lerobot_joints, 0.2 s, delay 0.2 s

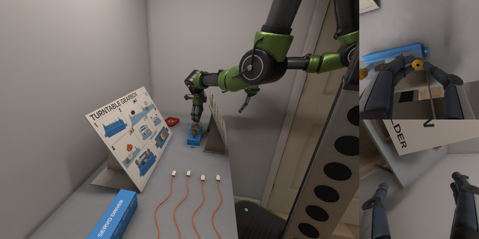R joints -15 -31 119 0 -83 0, 357 -146 172, 68 19 -71, 68 18 71, 126, tips 0 -75 146, 12 74 147, -12 74 147. L joints -17 3 79 38 -64 107, 467 39 83, 1 1 -100, 21 -98 -1, 15, tips 0 16 145, 12 -17 147, -12 -15 146. Torso joints 827. Base. Camera -22 749 443, 61 -69 -39, -75 -66 1
{"right_j1.pos": -15.0, "right_j2.pos": -31.3, "right_j3.pos": 119.4, "right_j4.pos": 0.2, "right_j5.pos": -83.2, "right_j6.pos": -0.1, "right_grip.pos": 100, "right_thumb_x.pos": 0.0, "right_thumb_y.pos": -74.9, "right_thumb_z.pos": 145.6, "right_index_x.pos": 11.5, "right_index_y.pos": 73.6, "right_index_z.pos": 146.7, "right_middle_x.pos": -11.5, "right_middle_y.pos": 73.7, "right_middle_z.pos": 146.7, "left_j1.pos": -17.1, "left_j2.pos": 2.6, "left_j3.pos": 78.7, "left_j4.pos": 37.9, "left_j5.pos": -64.5, "left_j6.pos": 107.4, "left_grip.pos": 12, "left_thumb_x.pos": 0.0, "left_thumb_y.pos": 15.7, "left_thumb_z.pos": 144.6, "left_index_x.pos": 11.5, "left_index_y.pos": -17.3, "left_index_z.pos": 146.5, "left_middle_x.pos": -11.5, "left_middle_y.pos": -15.0, "left_middle_z.pos": 145.7, "t1.pos": 826.9, "forward.pos": 0.0, "left.pos": 0.0, "turn_left.pos": 0.0}

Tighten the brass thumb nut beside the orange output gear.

{"right_j1.pos": -14.9, "right_j2.pos": -31.3, "right_j3.pos": 119.4, "right_j4.pos": 0.2, "right_j5.pos": -83.2, "right_j6.pos": -0.1, "right_grip.pos": 100, "right_thumb_x.pos": 0.0, "right_thumb_y.pos": -74.8, "right_thumb_z.pos": 145.6, "right_index_x.pos": 11.5, "right_index_y.pos": 73.6, "right_index_z.pos": 146.8, "right_middle_x.pos": -11.5, "right_middle_y.pos": 73.6, "right_middle_z.pos": 146.8, "left_j1.pos": -16.2, "left_j2.pos": 12.7, "left_j3.pos": 65.8, "left_j4.pos": 36.8, "left_j5.pos": -95.1, "left_j6.pos": 64.9, "left_grip.pos": 0, "left_thumb_x.pos": 0.0, "left_thumb_y.pos": 2.9, "left_thumb_z.pos": 139.6, "left_index_x.pos": 11.5, "left_index_y.pos": -5.3, "left_index_z.pos": 142.5, "left_middle_x.pos": -11.5, "left_middle_y.pos": -6.0, "left_middle_z.pos": 142.7, "t1.pos": 826.8, "forward.pos": 0.0, "left.pos": -0.1, "turn_left.pos": 0.0}
